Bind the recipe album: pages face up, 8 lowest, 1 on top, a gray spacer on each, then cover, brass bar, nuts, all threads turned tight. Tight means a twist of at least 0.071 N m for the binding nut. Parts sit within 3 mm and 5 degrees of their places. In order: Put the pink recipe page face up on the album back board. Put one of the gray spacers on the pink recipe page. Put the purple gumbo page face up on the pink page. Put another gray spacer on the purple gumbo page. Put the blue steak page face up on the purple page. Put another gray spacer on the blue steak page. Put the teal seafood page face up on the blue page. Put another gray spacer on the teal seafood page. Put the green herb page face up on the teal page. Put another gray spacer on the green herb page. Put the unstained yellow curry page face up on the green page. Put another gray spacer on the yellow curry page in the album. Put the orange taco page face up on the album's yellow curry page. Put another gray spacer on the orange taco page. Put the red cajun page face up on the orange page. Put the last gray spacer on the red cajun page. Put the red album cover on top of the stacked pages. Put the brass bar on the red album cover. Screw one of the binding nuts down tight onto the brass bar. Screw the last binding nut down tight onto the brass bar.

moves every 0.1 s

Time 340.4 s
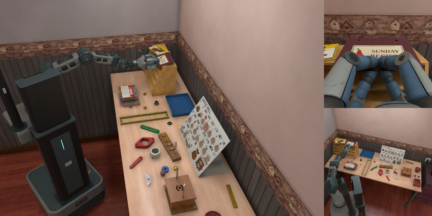C538 R495736699597501522515571431006t500488656i512500657m500513657r487500657e371707659

R494497499
R487495497t500519488i469500478m500469477r531500477
R479493495t500522486i465500474m500466473r534500473
R472494493t500521486i467500475m500469476r531500476
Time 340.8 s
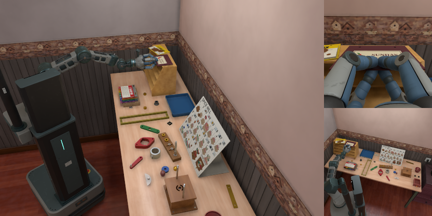C538 R490734698597500523516571431004t500488656i512500657m500511656r489500656e367703659

R471496492500500500500t500522486i466500474m500468475r532500475
R466496490t500524484i463500470m500465472r535500471
R462497488t500525483i461500468m500463470r537500469
R462500486m500463469
